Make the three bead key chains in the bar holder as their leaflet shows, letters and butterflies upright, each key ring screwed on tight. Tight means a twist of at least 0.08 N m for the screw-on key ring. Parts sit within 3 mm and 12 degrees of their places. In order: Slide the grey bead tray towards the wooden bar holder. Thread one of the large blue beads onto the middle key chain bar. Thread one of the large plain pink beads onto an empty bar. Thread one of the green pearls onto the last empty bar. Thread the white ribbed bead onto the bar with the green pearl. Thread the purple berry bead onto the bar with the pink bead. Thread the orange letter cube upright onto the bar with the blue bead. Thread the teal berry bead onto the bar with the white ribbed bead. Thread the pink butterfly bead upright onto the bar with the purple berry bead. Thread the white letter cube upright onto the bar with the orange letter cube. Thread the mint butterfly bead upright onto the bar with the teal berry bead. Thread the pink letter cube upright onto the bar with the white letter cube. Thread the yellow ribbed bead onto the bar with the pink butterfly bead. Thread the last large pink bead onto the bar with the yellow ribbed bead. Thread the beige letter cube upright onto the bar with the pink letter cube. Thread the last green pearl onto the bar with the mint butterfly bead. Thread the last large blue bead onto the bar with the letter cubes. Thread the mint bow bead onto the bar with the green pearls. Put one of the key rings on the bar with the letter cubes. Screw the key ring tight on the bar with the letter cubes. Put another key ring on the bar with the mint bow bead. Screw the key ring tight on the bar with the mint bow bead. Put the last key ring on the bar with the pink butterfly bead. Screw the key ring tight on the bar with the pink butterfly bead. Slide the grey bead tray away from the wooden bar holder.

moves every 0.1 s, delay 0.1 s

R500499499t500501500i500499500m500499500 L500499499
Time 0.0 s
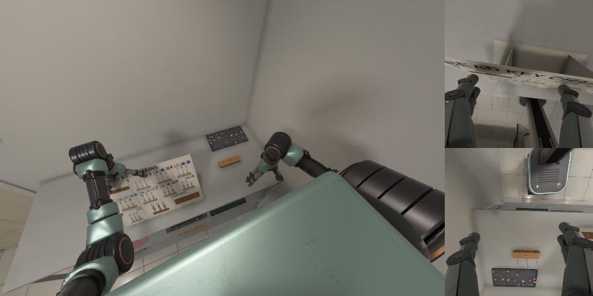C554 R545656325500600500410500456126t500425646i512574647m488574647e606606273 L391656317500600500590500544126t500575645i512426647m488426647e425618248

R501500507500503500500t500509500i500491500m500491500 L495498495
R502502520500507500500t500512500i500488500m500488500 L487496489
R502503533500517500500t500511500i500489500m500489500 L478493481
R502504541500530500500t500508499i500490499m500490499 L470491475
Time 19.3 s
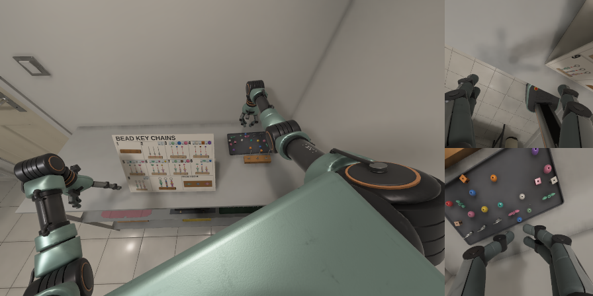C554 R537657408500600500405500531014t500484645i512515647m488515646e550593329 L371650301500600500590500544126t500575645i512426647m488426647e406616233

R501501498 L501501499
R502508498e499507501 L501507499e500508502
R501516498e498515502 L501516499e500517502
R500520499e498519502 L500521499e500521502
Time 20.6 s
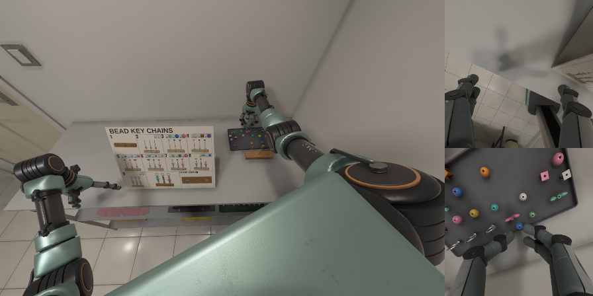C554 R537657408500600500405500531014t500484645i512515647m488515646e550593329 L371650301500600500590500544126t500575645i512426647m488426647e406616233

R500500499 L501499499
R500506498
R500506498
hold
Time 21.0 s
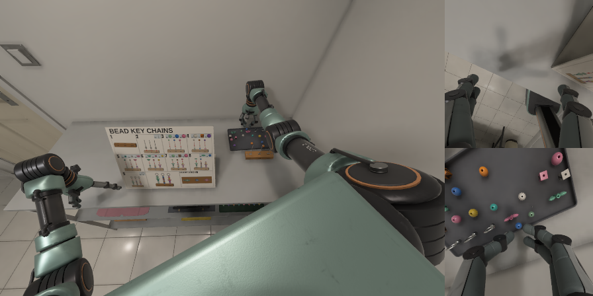C554 R537658408500600500405500531014t500484645i512515647m488515646e549592330 L371650301500600500590500544126t500575645i512426647m488426647e406616233

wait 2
R501499498
hold
R502499498
hold
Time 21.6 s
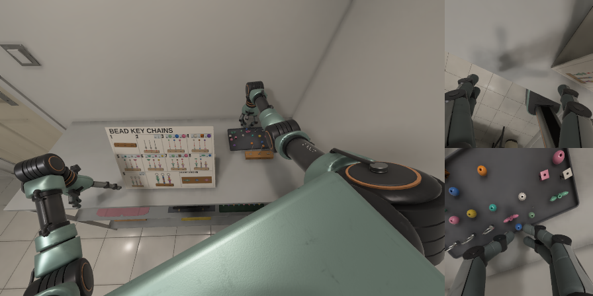C554 R537658408500600500405500531014t500484645i512515647m488515646e549592330 L371650301500600500590500544126t500575645i512426647m488426647e406616233

hold
hold
R499505499
R499512499
R499513498
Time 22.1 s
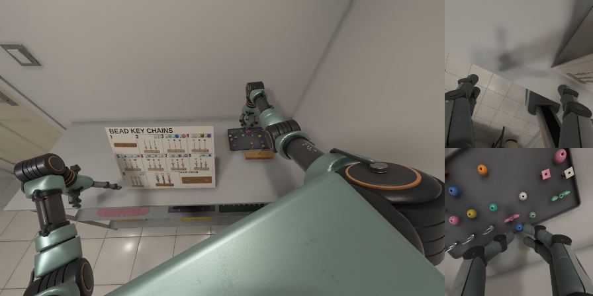C554 R537659408500600500405500531014t500484645i512515647m488515646e549592330 L371650301500600500590500544126t500575645i512426647m488426647e406616233

R500510498
R500504498
R500500498
hold
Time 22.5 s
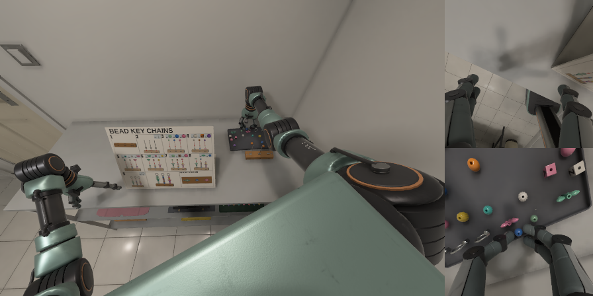C554 R537664408500600500405500531014t500484645i512515647m488515646e548591330 L371650301500600500590500544126t500575645i512426647m488426647e406616233

L500499499
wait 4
R500499499i500501499
hold
hold
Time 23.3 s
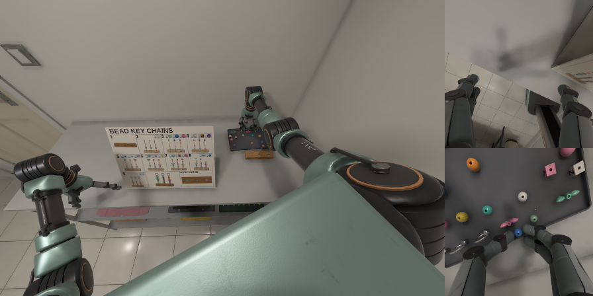C554 R537664408500600500405500531014t500484645i512514647m488515646e548591331 L371650301500600500590500544126t500575645i512426647m488426647e406616233

hold
Rt500504500i500497501m500495500
R500498498
Rt500504500
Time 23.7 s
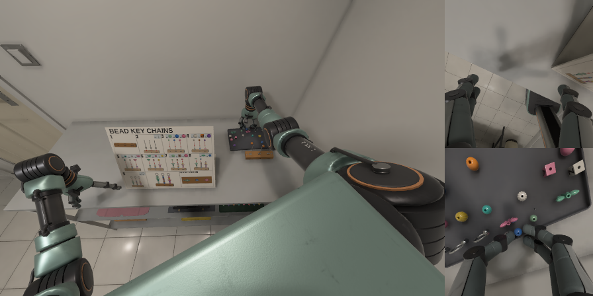C554 R537664409500600500405500531011t500485645i512514646m488513647e548590331 L371650301500600500590500544126t500575645i512426647m488426647e406616233

Rt500504500i500495500m500495500
Rt500499500i500499500m500495500
Rt500499500m500495500
Rt500503499i500497499m500500499
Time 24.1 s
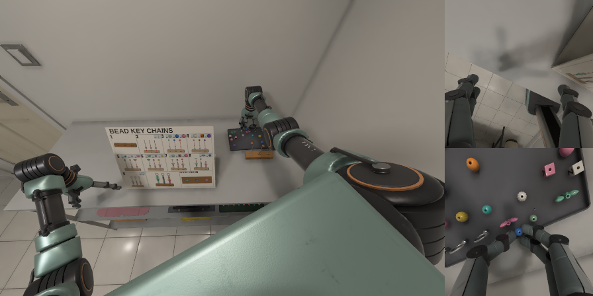C554 R537664409500600500405500531006t500487646i512512647m488507647e548590331 L371650301500600500590500544126t500575645i512426647m488426647e406616233

Rm500501499
R501494498
R500484498
R500482498
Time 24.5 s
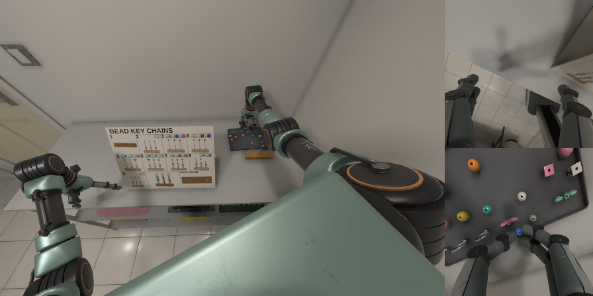C554 R537663408500600500405500531005t500488645i512512647m488508646e548591330 L371650301500600500590500544126t500575645i512426647m488426647e406616233

hold
hold
hold
hold
R506487492500496500500
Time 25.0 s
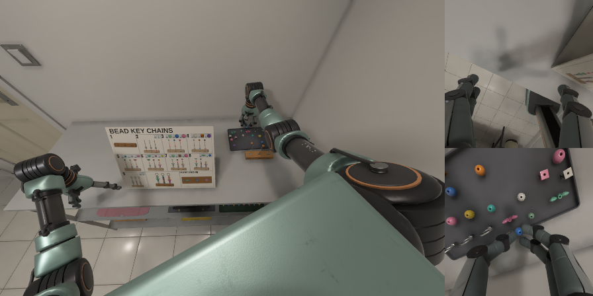C554 R537659408500600500405500531005t500488645i512512647m488508646e549592330 L371650301500600500590500544126t500575645i512426647m488426647e406616233

R511475484500490500500
R515473475500479500500
R516475468500471500500
R516476463500465500500
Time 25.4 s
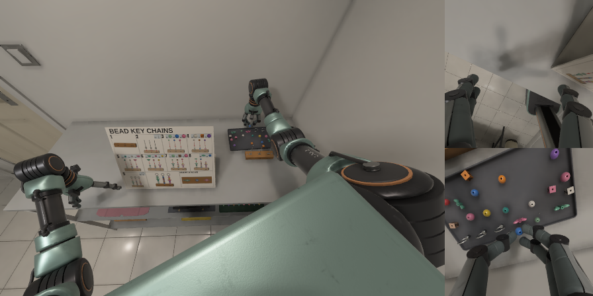C554 R541651402500600500401500515005t500488645i512512647m488508646e557599324 L371650301500600500590500544126t500575645i512426647m488426647e406616233

R516475457499459500500
R514475451499455500500
R510477448499454501500
R505479448499458501500
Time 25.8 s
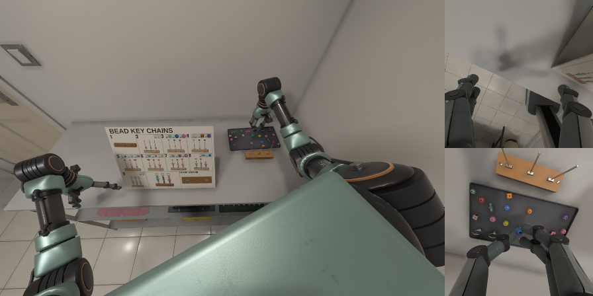C554 R547641385501600501409501458005t500488645i512512647m488508646e574606313 L371650301500600500590500544126t500575645i512426647m488426647e406616233

R501482450499466500500
R497489457499476500500
R496498471498488500500
R497503485498496500500
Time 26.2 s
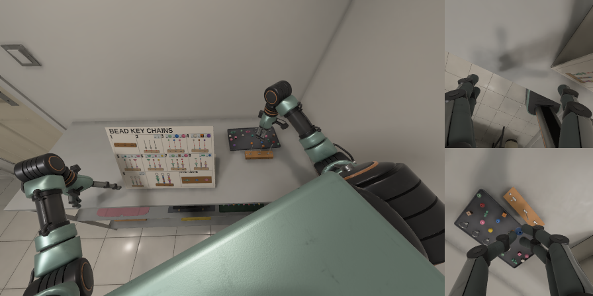C554 R547634364500600502442501419005t500488645i512512647m488508646e591604303 L371650301500600500590500544126t500575645i512426647m488426647e406616234

R498503494
hold
hold
hold
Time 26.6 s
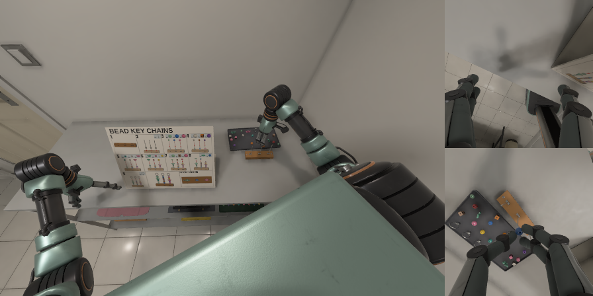C554 R547635360500600500445500417005t500488645i512512647m488508646e592605301 L371650301500600500590500544126t500575645i512426647m488426647e406616233

R502505498
R504511498
R503511499500499500500
R501507499
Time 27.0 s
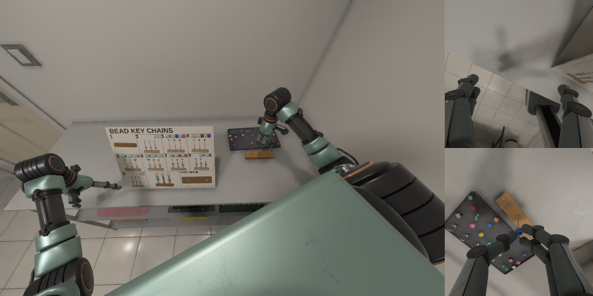C554 R548638360500600500445500417005t500488645i512512647m488508646e593605300 L371650301500600500590500544126t500575645i512426647m488426647e406616234

hold
R500500499
hold
hold
R501510499
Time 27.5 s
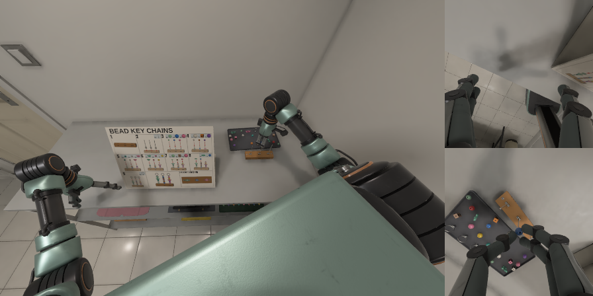C554 R547640360500600500445500416005t500488645i512512647m488508646e592606300 L371650301500600500590500544126t500575645i512426647m488426647e406616234

R501522499
R500531498
R500534499
R500530499t500501499i500496498
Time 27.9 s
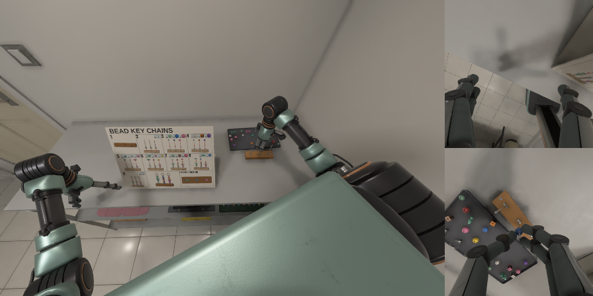C554 R548648360500600500445500416005t500488645i512512647m488508646e590609296 L371650301500600500590500544126t500575645i512426647m488426647e406616234

R500521499t500501500
R501510499
Ri500498499
Rt500502499
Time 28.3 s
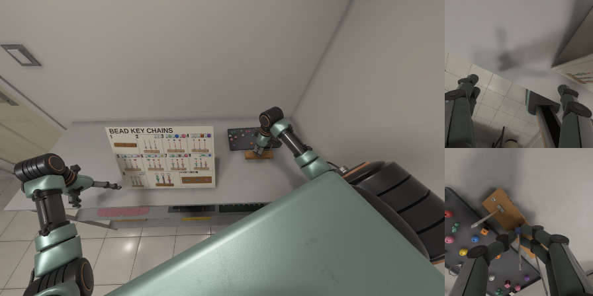C554 R548658360500600500445500416005t500487646i512511646m488508646e588613293 L371650301500600500590500544126t500575645i512426647m488426647e406616234

hold
hold
hold
Rt500501500i500499500
Rt500500501i500499500
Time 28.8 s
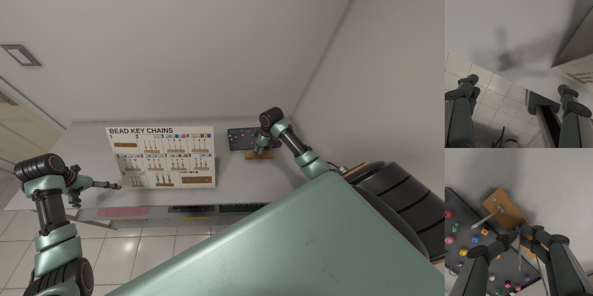C554 R548658360500600500445500416005t500488645i512512647m488508646e588613293 L371650301500600500590500544126t500575645i512426647m488426647e406616234

Rt500498500i500502500m500502500
Rt500497500i500503500m500503500
Rt500496499i500504499m500505500
Rt500496500i500503500m500505500
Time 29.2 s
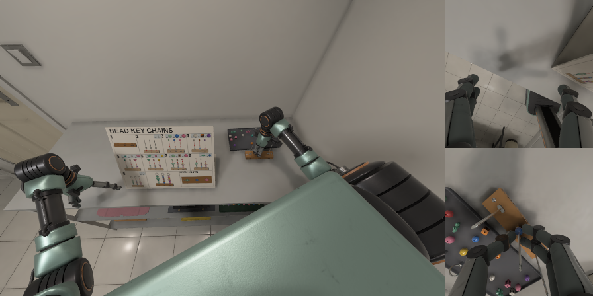C554 R548658360500600500445500416008t500486646i512513647m488509646e588613293 L371650301500600500590500544126t500575645i512426647m488426647e406616234

Rm500505501
Rm500504501
hold
hold
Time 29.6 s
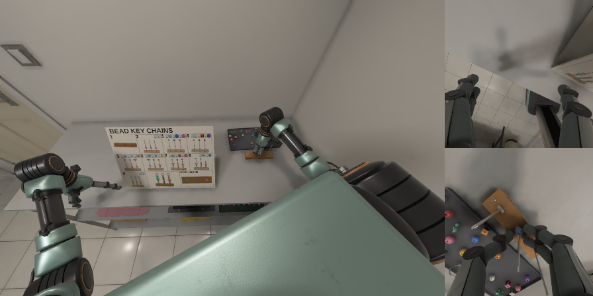C554 R548658360500600500445500416016t500483646i512516647m488515646e588613293 L371650301500600500590500544126t500575645i512426647m488426647e406616234

R500483499m500501500
R500466499
R501453499
R501450501
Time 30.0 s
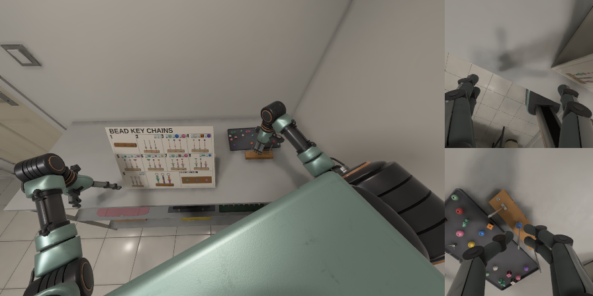C554 R548649360500600500445500416016t500483646i512516647m488516647e590610295 L371650301500600500590500544126t500575645i512426647m488426647e406616234

R504462514500498500500
R508480530500495500500
R508495545499490500500
R504502555500486500500
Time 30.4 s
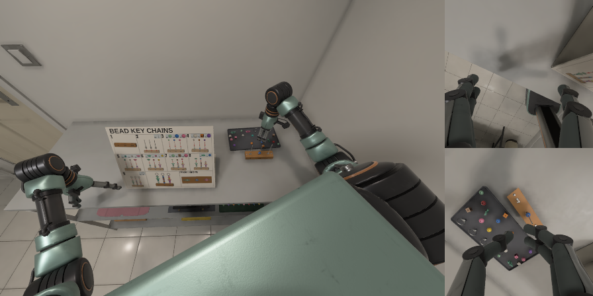C554 R550636370500600500450500413016t500483646i512516647m488516647e590604304 L371650301500600500590500544126t500575645i512426647m488426647e406616234

R494508553501484500500
R484512547501483500500
R471516531501484500500
R460519517502484499500
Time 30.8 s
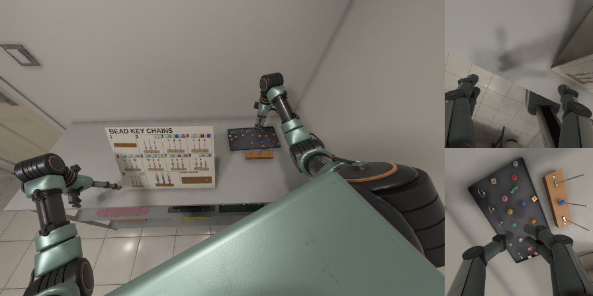C554 R546640391499600499472498404016t500482646i512516647m488516647e571603317 L371650301500600500590500544126t500575645i512426647m488426647e406616233

R452520501502484499500
R447521489501483500500
R450521482501486500500
R458521480501490500500
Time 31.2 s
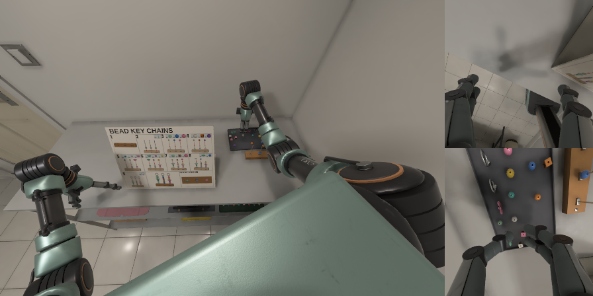C554 R525649391499600499496499400016t500482646i512516647m488516647e553606318 L371650301500600500590500544126t500575645i512426647m488426647e406616233

R472519484
R486516490501498500500
R496510495
hold
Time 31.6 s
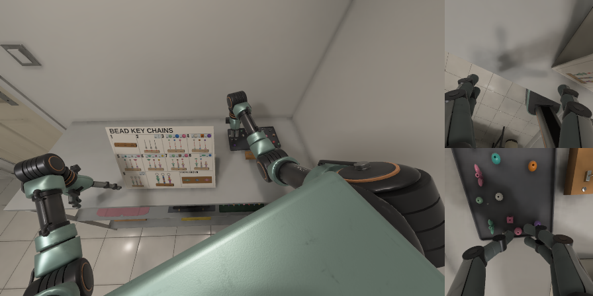C554 R515658386500600500503500400016t500482646i512516647m488516647e544611313 L371650301500600500590500544126t500575645i512426647m488426647e406616233

hold
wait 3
R501499500
hold
hold
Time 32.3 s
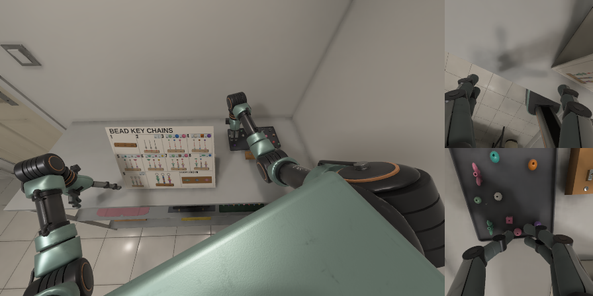C554 R515658386500600500503500400016t500482646i512516647m488516647e544611312 L371650301500600500590500544126t500575645i512426647m488426647e406616233

hold
R501506499
R501513499
R500514499
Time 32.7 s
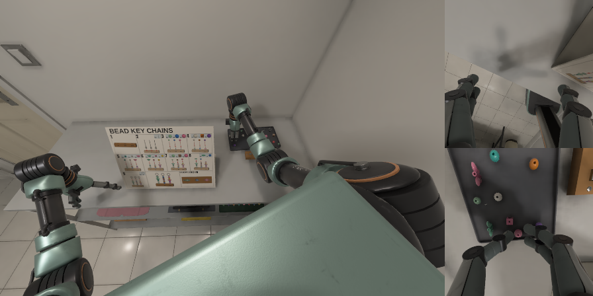C554 R515660386500600500503500400016t500482646i512516647m488516647e544611312 L371650301500600500590500544126t500575645i512426647m488426647e406616233

R500511499
hold
hold
R500499499
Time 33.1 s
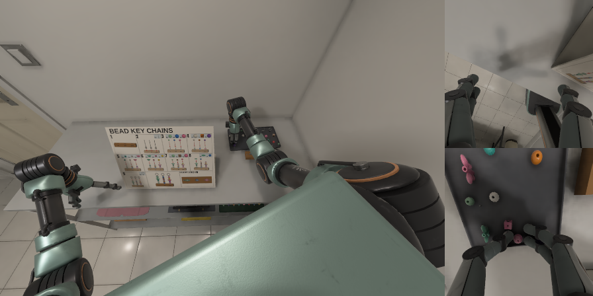C554 R515664386500600500503500400016t500482646i512516647m488516647e543612311 L371650301500600500590500544126t500575645i512426647m488426647e406616233

hold
hold
hold
Rt500505500i500496500m500496500
Ri500495500m500495500
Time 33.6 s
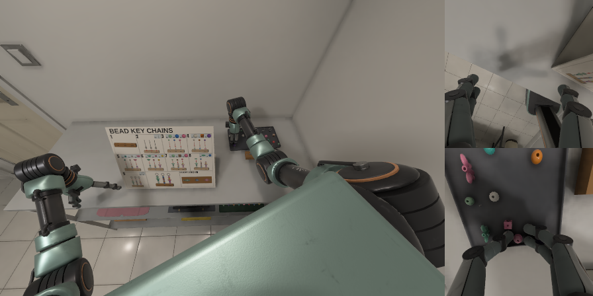C554 R515664386500600500503500400016t500483646i512516647m488516647e543612311 L371650301500600500590500544126t500575645i512426647m488426647e406616233

Rt500506500i500495500m500495500
Ri500495500m500498500
Rt500500499i500495500m500500499
Rt500500499i500495500m500500499
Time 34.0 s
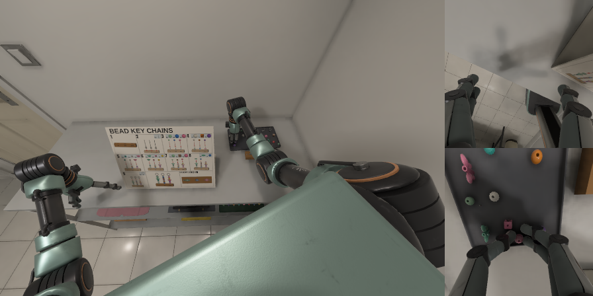C554 R515664386500600500503500400008t500487646i512510647m488514647e543612311 L371650301500600500590500544126t500575645i512426647m488426647e406616233

Rt500502499i500499499m500498499
Rt500504499i500500499
R501497499
R501489499m500497499
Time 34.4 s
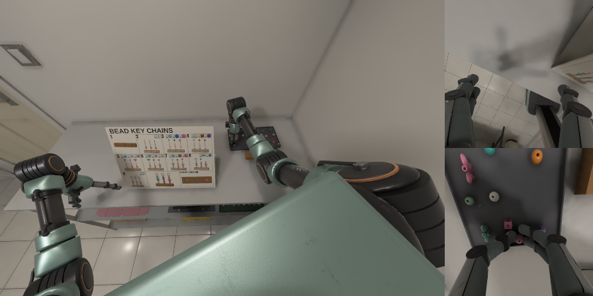C554 R515664386500600500503500400006t500488645i512507646m488514647e543612311 L371650301500600500590500544126t500575645i512426647m488426647e406616233

R501482499
R500486500
hold
R501499499
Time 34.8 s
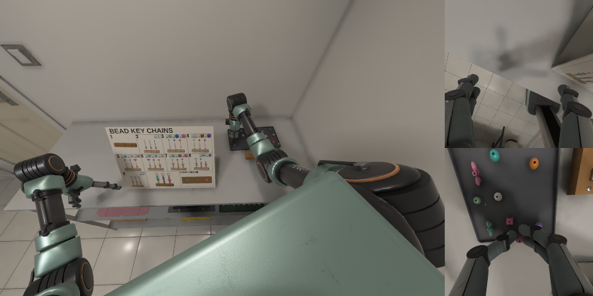C554 R515659386500600501503501400006t500488645i512508646m488514647e544611312 L371650301500600500590500544126t500575645i512426647m488426647e406616233

hold
R502498499
R510495497500503500500
R519491494500507500500
R527488492500511500500
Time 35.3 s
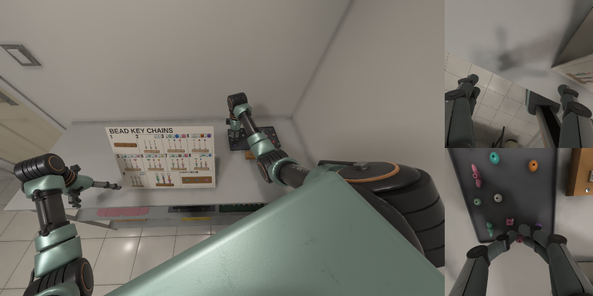C554 R516658386500600500501500400006t500488645i512508646m488514647e545612312 L371651301500600500590500544126t500575645i512426647m488426647e406616233

R529488492500512500500
R525489493500509500500
R518492494499506500500
R510495496
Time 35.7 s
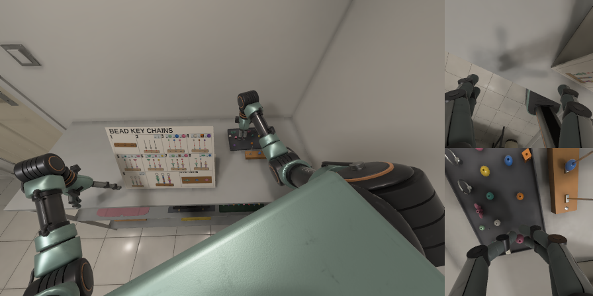C554 R527653383500600501486501401006t500488645i512508646m488514647e556613310 L371650301500600500590500544126t500575645i512426647m488426647e406616233

hold
hold
hold
B501504498
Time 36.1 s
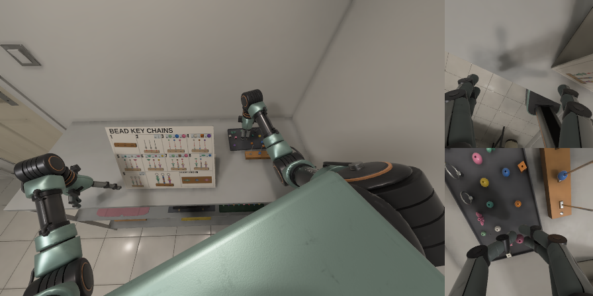C554 R530652382500600500483500401006t500488645i512508646m488514647e558613310 L371650301500600500590500544126t500575645i512426647m488426647e406616233

B506514491
B512529482
B518541475
B521548472
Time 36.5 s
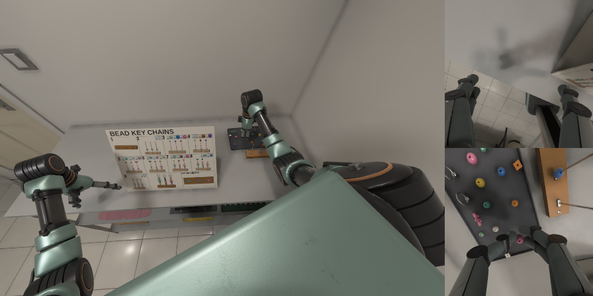C554 R528653382499600500483500401006t500488645i512508646m488514647e557613311 L370650301499600500590501544126t500575645i512426647m488426647e406616233

B521548472
B518543474
B514533480
B508517489
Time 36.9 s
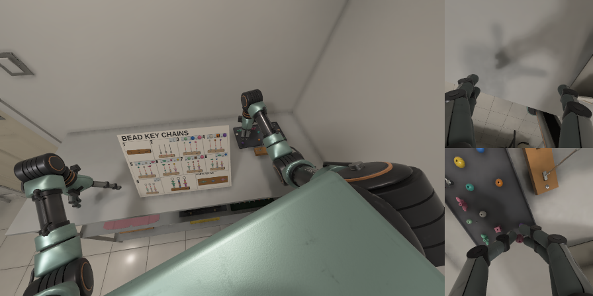C554 R531652382501600500483500401006t500488645i512508646m488514647e561613311 L372651301501600500590500544126t500575645i512426647m488426647e410616233

R505500500
hold
hold
hold
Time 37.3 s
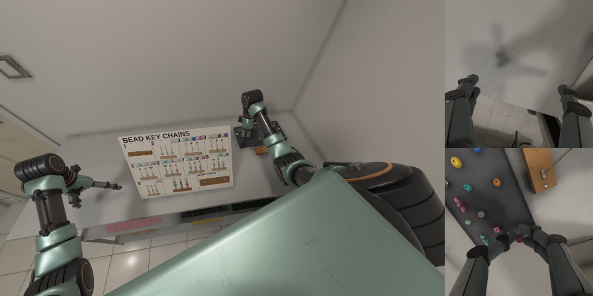C554 R530653382500600500483500401006t500488645i512508646m488514647e558613310 L371650301500600500590500544126t500575645i512426647m488426647e406616233

hold
hold
hold
hold
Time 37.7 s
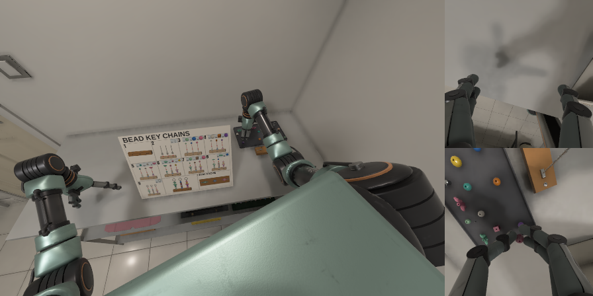C554 R530652382500600500483500401006t500488645i512508646m488514647e559613310 L371651301500600500590500544126t500575645i512426647m488426647e407616233

hold
hold
R511493501
R525487502500502500500
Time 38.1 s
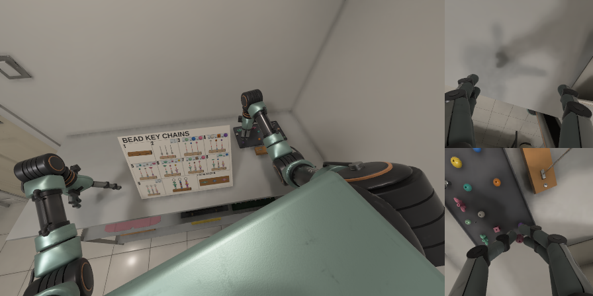C554 R530652382500600500483500401006t500488645i512508646m488514647e558613310 L371650301500600500590500544126t500575645i512426647m488426647e406616233

R538482501500504500500
R547478498500506500500
R551475493500507501500
R551475488500507501500
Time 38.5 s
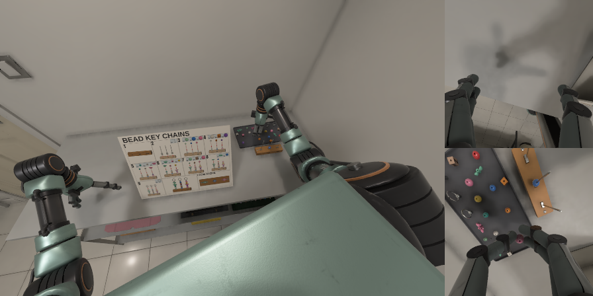C554 R547644382500600500477500403006t500488645i512508646m488514647e572608311 L371650301500600500590500544126t500575645i512426647m488426647e406616233

R549477483500507500500
R547479479500507500500
R539486478500505500500
R530493479500503500500
